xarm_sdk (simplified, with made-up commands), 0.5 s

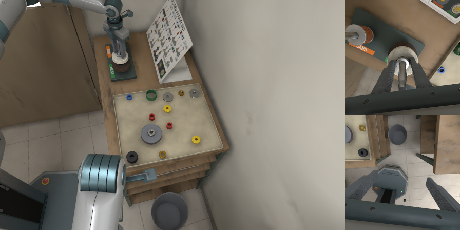R 507 -125 342, 0 0 -100, 0 -100 0, 128. L 453 647 144, 0 0 -100, 73 -68 0, 41. Base. Camera 589 -253 1020, 11 51 -85, 99 -7 8
right.set_servo_cartesian([507.0, -124.7, 341.9, 179.9, 0.1, 0.0])
right.set_gripper_position(850)
left.set_servo_cartesian([452.5, 646.7, 144.1, -180.0, 0.1, 47.0])
left.set_gripper_position(271)
base.move(0.0, 0.0, 0.0)

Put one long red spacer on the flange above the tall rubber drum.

right.set_servo_cartesian([506.6, -124.8, 342.2, 179.9, 0.1, 0.0])
left.set_servo_cartesian([449.3, 576.6, 178.8, -180.0, 0.1, 47.0])
base.move(0.0, -0.1, 0.0)
